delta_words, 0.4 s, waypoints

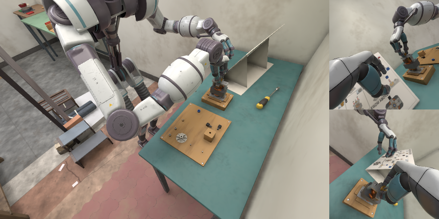R 234 558 666, 18 98 -11, 62 -3 78, 6, tips 22 40 153, 24 77 154, 9 56 79. L 308 566 871, 22 79 -57, -27 61 74, 40, tips 21 -28 153, 30 -89 155, 6 -89 154. Base. Camera 1524, -9 76 65, 99 12 0

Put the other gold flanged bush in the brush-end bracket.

R right 0 open 3t500499500i500502500m500500500 L right 0 open 1t500500500i500500500m500500500
